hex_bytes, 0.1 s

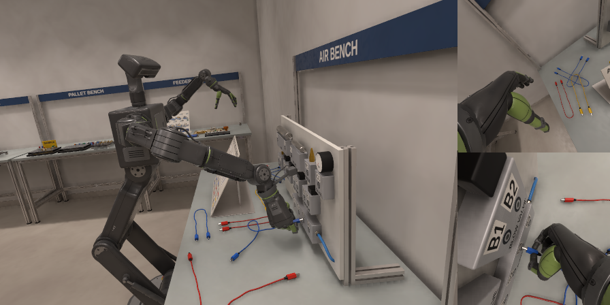R 175 488 834, 50 69 52, 1 59 -81, 2, tips 15 34 107, 18 56 109, 7 45 63, -10 43 56, -22 42 51. L -35 142 1676, -1 100 -1, -100 -1 -2, 96, tips 15 12 123, 21 -106 124, 4 -106 125, -13 -107 122, -28 -104 102. Base. Camera 554, -3 25 97, 99 11 0

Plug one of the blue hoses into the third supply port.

800800800800800800FFF800800800800800800800800800800800800800800800800800800800800800000800800800800800800800800800800800800800800800800800800
